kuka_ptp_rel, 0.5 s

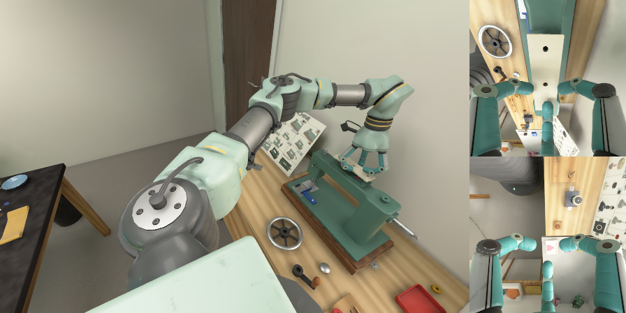R joints 147 74 -122 132 -105 121 -134, 304 -349 397, 0 0 -100, 86 -51 0, 40, tips 0 -28 133, 24 14 133, -24 14 133. L joints 96 39 -96 67 -111 104 25, 605 288 283, 0 -14 -99, 87 49 -7, 33, tips 0 25 134, 25 -18 133, -15 -9 128. Torso joints 463. Base. Head 65 41. Camera 62 76 707, 32 68 -65, 90 -43 0

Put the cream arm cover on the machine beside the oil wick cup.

R: GRIP(40.3)
L: PTP_REL {A1 -1.27, A2 0.13, A3 0.20, A4 0.07, A5 -0.08, A6 -1.27, A7 0.44}
L: GRIP(18.6)
L: SET_thumb({thumb_x 0.0, thumb_y 1.8, thumb_z 1.0})
L: SET_index({index_x 2.8, index_y -2.3, index_z 2.0})
L: SET_middle({middle_x -2.3, middle_y -1.1, middle_z 1.2})
